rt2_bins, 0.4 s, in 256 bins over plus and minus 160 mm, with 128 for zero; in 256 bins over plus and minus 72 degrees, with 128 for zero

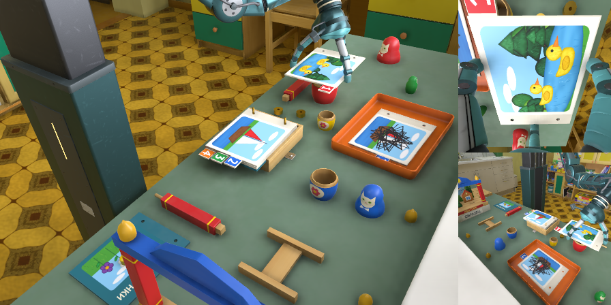R 478 -315 108, 0 1 -100, 51 86 0, 148, tips 0 -93 147, 82 47 146, -80 46 147. Base. Camera -512 -761 670, 60 50 -63, 60 -80 -7

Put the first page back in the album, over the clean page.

0 85 131 131 128 128 128 0 128 128 128 128 128 128 127 128 128 128 128 128
